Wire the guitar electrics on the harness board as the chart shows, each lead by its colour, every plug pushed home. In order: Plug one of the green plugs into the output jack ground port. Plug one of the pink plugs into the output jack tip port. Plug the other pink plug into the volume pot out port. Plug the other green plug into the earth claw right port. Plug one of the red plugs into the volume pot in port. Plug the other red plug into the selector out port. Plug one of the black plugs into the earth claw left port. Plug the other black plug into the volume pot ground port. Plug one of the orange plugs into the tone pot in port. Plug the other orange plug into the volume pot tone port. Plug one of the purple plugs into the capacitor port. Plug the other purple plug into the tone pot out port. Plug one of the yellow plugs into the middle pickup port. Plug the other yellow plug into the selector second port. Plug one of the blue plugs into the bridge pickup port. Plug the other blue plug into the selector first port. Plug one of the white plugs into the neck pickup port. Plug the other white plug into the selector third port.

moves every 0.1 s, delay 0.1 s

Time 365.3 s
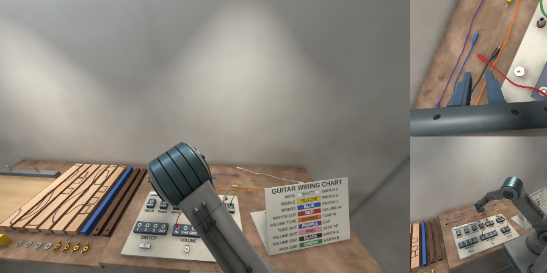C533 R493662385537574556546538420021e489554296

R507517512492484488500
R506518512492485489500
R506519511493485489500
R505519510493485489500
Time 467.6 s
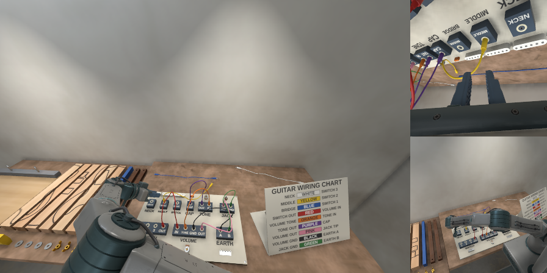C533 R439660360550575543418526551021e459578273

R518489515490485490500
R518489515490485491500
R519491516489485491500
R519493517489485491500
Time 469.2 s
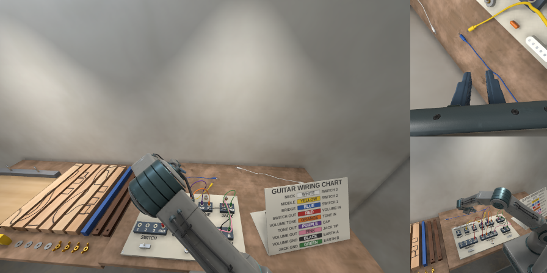C533 R471654388553574541443567453021e476566298

R520502518489485491500
R520502517489485491500
R520503517489485491500
R520503516489485492500
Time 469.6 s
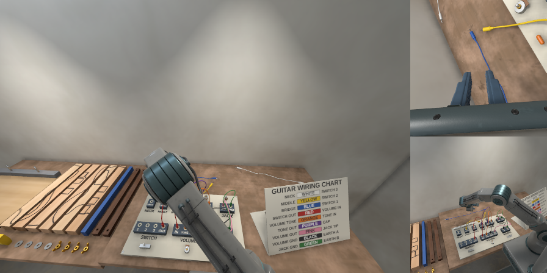C533 R478655395554574540463564432021e481566304

R520505515489486492500
R520505515489486491500
R519508514489485491500
R519509513489485491500
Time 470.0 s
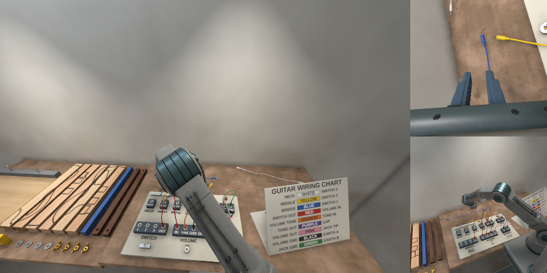C533 R486657402555574540486555418021e485567310

R518511511488485492500
R517512510488485492500
R516514507488485492500
R515515501489485491500
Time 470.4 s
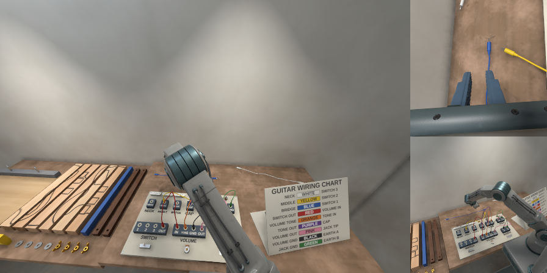C533 R493661406555574540510541409021e489569315

R513516492489485491500
R511516485489485492500
R510517479488486492500
R509518477488486492500
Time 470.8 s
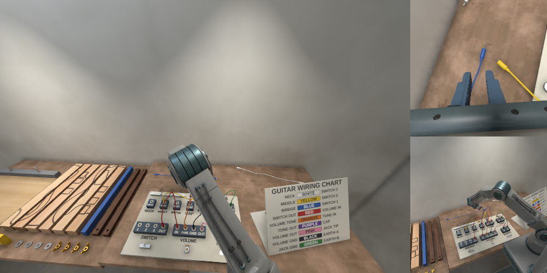C533 R498668403555573540533524409021e490569317

R508520479488485492500
R508520483489486492500
R510522492491489493500
R510523499493492495500
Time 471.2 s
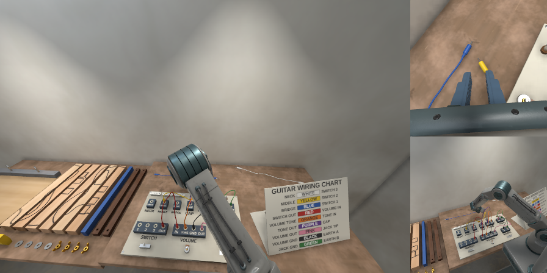C533 R502676395556573539552505415021e490568316

R507516502
R503506501
hold
hold
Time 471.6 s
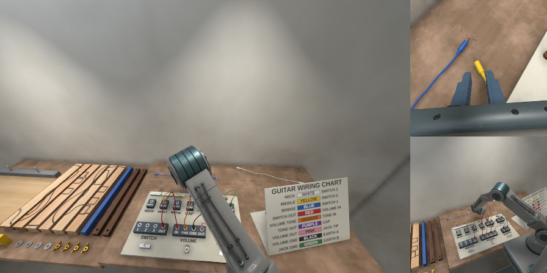C533 R504681396556573539557500418021e490572319

hold
R507506504500499500500
R513512508500498500500
R518518510500498500500
R516519509500498500500
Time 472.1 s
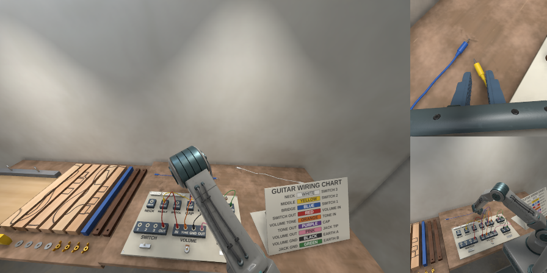C533 R506683397556573539558500418021e490573321

R511519506
R506518504
R503513502
R502506500
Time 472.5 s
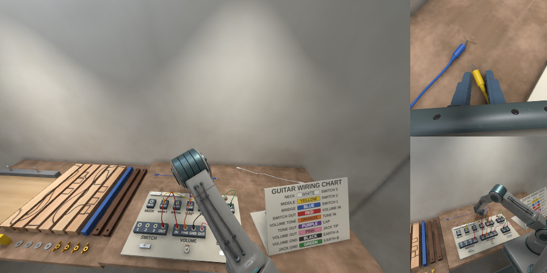C533 R511691400555573540559500419021e490579324

hold
hold
hold
R500500500500500500479
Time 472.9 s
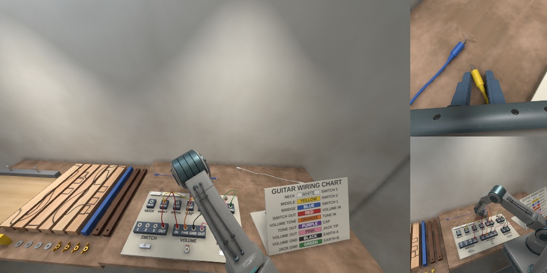C533 R511692400555573540559500419021e489580325

hold
hold
hold
hold
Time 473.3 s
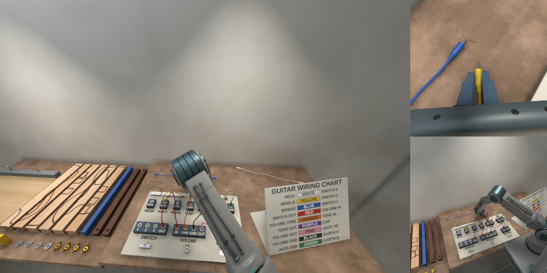C533 R511692400555573540559500419010e489580325

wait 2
R500501500e510498506
Re520495511
Re526495514
Re526496514
R500501499e526498514
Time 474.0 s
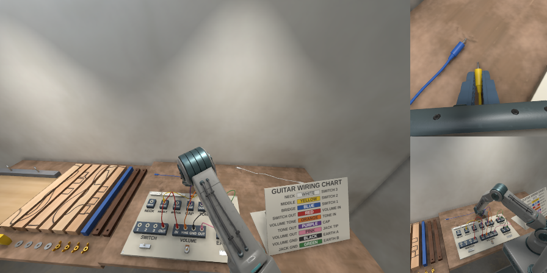C533 R511692400555573540559500419010e495578328

R494492498501501502500e520491506
R485478495504503505500e510483494
R470470493506505507500
R456472492508506508500
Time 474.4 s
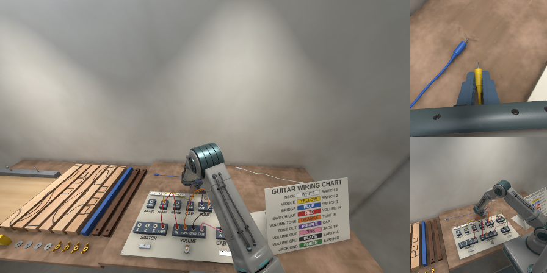C533 R509689399554573541558503418010e503575330

R447478493508507508500
R444482493508507508500
R444484491507506508500
R445484490507506508500
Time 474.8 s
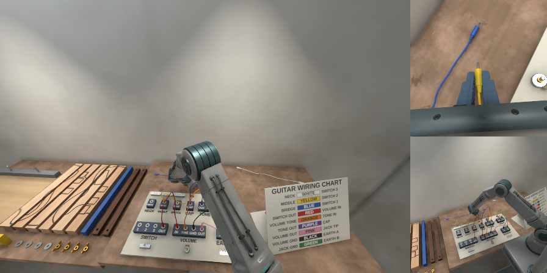C533 R489679396550575545549518415010e498570324

R448484487508507510500
R454483483510509512500
R463481480511510513500
R471480479510510513500
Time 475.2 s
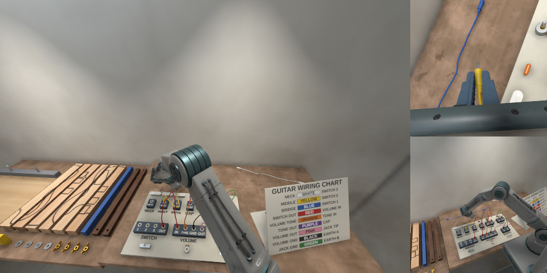C533 R469672391544576548537534413010e491569317

R477481478509510514500
R480482478509511515500
R482482477509511515500
R483483476509511515500
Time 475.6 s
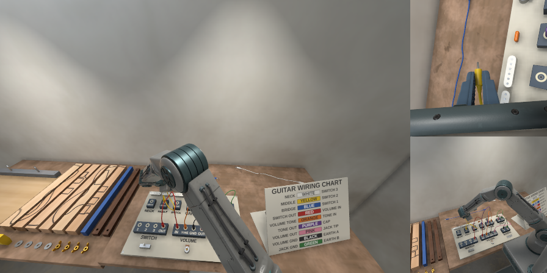C533 R458665382536577553516551415010e489563309

R485485474508510515500
R487488473508510515500
R489490472508511515500
R490493470507511515500
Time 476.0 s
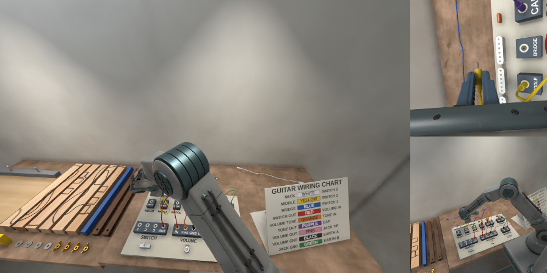C533 R452659372528577557492561422010e489555300

R492495469506511516500
R494497468506511516500
R495499468506511516500
R495501467506510516500
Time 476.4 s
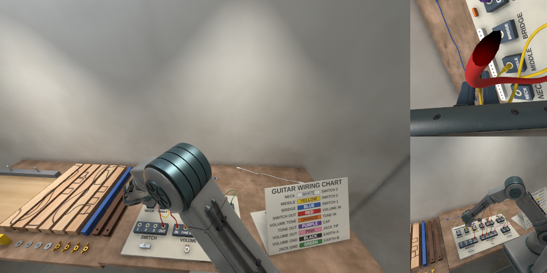C533 R449656359520577561467564431010e490550290

R496502467505510516500
R496502467505511517500
R495502467504511517500
R493502467504510517500
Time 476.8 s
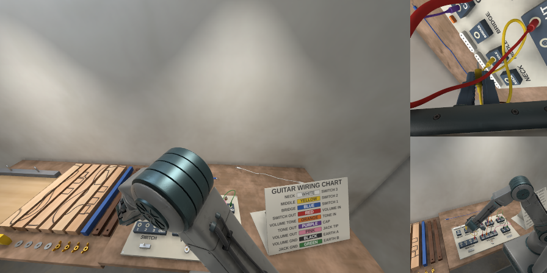C533 R447657346512575565444559442010e490546281

R493502467504510517500
R492502468503510517500
R490503468503510518500
R488504468502510518500
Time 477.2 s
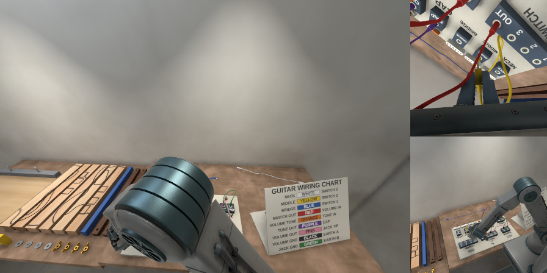C533 R444658333503574567424545454010e490544273

R486508469502510518500
R484512471502510517500
R485521479501510517500
R486528488500510518500e476517495
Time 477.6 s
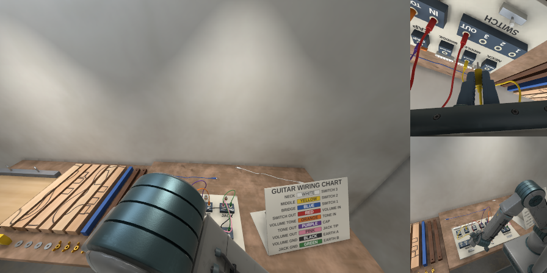C533 R439661321494571570409526466010e487545266

R488530506500509517500e474521503
R489528522500507514500
R490522534500504509500
R491515537
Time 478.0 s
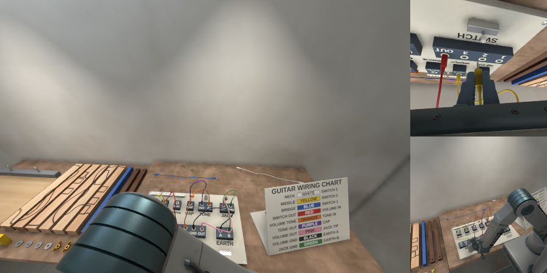C533 R433672321487569571403505478010e477553266

R495508528
R498503514500500501500
hold
hold
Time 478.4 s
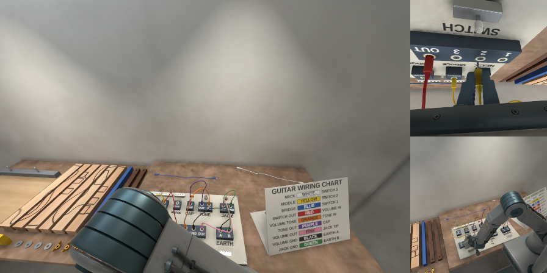C533 R431677332486569571402501479010e473558272

hold
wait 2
R498500500501500500500
R496501501
R496503500
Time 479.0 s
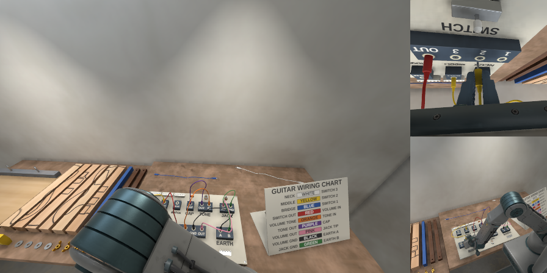C533 R430677332485568572402501479010e473558272

R498505500
R500507500
R501508500
R501509500
